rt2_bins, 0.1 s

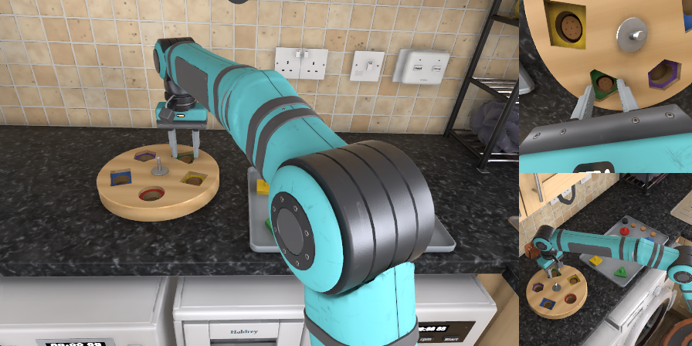R 792 314 52, 0 0 -100, 0 100 0, 40. Camera 49 201 476, 83 -8 -55, -7 -100 5

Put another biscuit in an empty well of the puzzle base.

0 128 128 129 128 128 128 161
